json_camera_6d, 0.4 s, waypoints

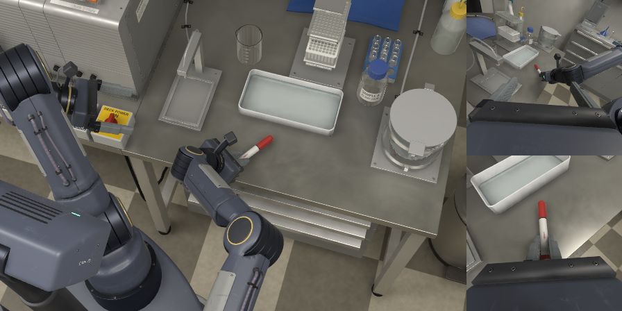R 20 7 1698, 55 -6 84, 62 70 -35, 16. L -242 -103 1515, 93 14 34, 11 77 -63, 110. Camera 2263, -2 -44 -90
{"right": {"position": [0.020, 0.007, 1.698], "rotation": [0.562, -0.712, -0.420, 0.621, 0.699, -0.355], "gripper": 0.016}, "left": {"position": [-0.242, -0.103, 1.515], "rotation": [0.350, -0.627, -0.696, 0.111, 0.765, -0.634], "gripper": 0.110}}

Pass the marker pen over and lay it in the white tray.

{"right": {"position": [0.028, -0.018, 1.651], "rotation": [0.434, -0.817, -0.380, 0.768, 0.556, -0.318], "gripper": 0.000}, "left": {"position": [-0.205, -0.106, 1.523], "rotation": [0.398, -0.473, -0.786, -0.015, 0.854, -0.521], "gripper": 0.056}}
